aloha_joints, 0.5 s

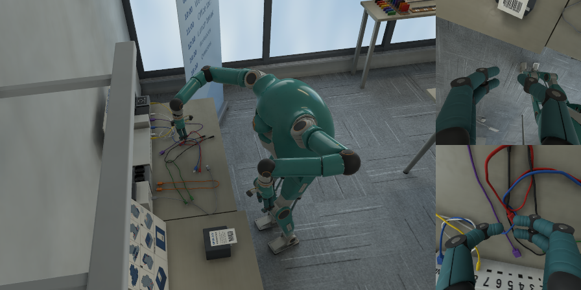R joints 62 73 -45 100 79 -87 -54, 486 -348 807, 0 -1 -100, -5 100 -1, 14, tips 0 -16 129, 12 15 131, -12 15 130. L joints 84 115 -61 122 -69 82 -60, 361 405 986, 1 -5 -100, 1 -100 5, 30, tips 0 24 145, 12 -23 146, -12 -23 146. Torso joints 431. Base. Camera 884 1300 2312, -26 -68 -69, -92 39 -5
[1.461, 2.007, -1.057, 2.124, -1.196, 1.430, -1.044, 0.24, 0.000, 0.024, 0.145, 0.012, -0.023, 0.146, -0.012, -0.023, 0.146, 1.074, 1.276, -0.789, 1.740, 1.371, -1.518, -0.946, 0.11, 0.000, -0.016, 0.129, 0.012, 0.015, 0.131, -0.012, 0.015, 0.130, 0.431, 0.000, 0.000, 0.000]

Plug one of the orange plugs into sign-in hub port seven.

[1.461, 2.006, -1.056, 2.123, -1.196, 1.431, -1.044, 0.24, 0.000, 0.024, 0.145, 0.012, -0.023, 0.146, -0.012, -0.024, 0.146, 0.920, 1.488, -0.743, 1.914, 1.455, -1.405, -1.369, 0.10, 0.000, -0.016, 0.130, 0.012, 0.014, 0.131, -0.012, 0.015, 0.131, 0.431, 0.000, 0.000, 0.000]
